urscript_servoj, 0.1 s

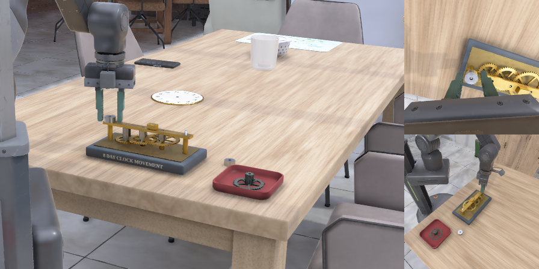R joints 32 41 96 0 43 166, 405 -294 846, 0 0 -100, -32 -95 0, 34. Torso joints 426. Base. Camera -1093 -39 1301, 90 -29 -31, -29 -95 4
servoj([0.5644, 0.7078, 1.6815, 0.0067, 0.7533, 2.8990])
rq_move(175)
set_torso([0.426])
set_base([0.000, 0.000, 0.0000])

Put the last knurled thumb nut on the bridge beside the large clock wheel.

servoj([0.5632, 0.6939, 1.6784, 0.0065, 0.7704, 2.8996])
rq_move(162)
set_base([0.000, 0.000, -0.0001])
